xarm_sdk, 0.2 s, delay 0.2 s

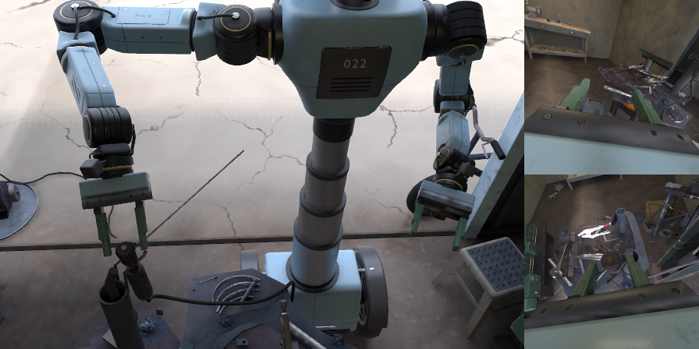R 444 -438 322, 75 13 -65, 16 -99 -1, 50. L 359 161 194, 89 -45 -11, -45 -89 1, 75. Camera 909 -221 989, -68 3 -73, 4 100 0
right.set_servo_cartesian([443.7, -438.2, 322.0, -179.2, -49.8, 8.8])
right.set_gripper_position(388)
left.set_servo_cartesian([359.0, 160.6, 193.8, 173.9, -83.7, -20.6])
left.set_gripper_position(583)

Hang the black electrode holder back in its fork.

right.set_servo_cartesian([405.8, -444.3, 368.0, -179.2, -49.8, 8.7])
left.set_servo_cartesian([358.6, 160.8, 194.0, 173.8, -83.7, -20.5])
